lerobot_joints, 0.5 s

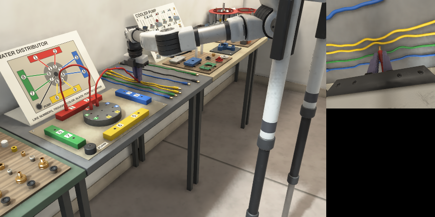R joints -55 80 96 77 -86 -79 -127, 820 139 43, 3 -9 -100, -97 -24 -1, 12. Torso joints 681. Base. Camera -303 1047 641, 64 -61 -47, -70 -72 -2
{"j1.pos": -54.7, "j2.pos": 80.3, "j3.pos": 95.6, "j4.pos": 77.2, "j5.pos": -85.6, "j6.pos": -79.1, "j7.pos": -126.9, "grip.pos": 11, "t1.pos": 681.4, "forward.pos": 0.0, "left.pos": 0.0, "turn_left.pos": 0.0}

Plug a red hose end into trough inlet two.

{"j1.pos": -53.1, "j2.pos": 89.2, "j3.pos": 102.0, "j4.pos": 74.8, "j5.pos": -78.0, "j6.pos": -85.2, "j7.pos": -122.8, "grip.pos": 0, "t1.pos": 684.1, "forward.pos": 0.1, "left.pos": 0.0, "turn_left.pos": 0.0}
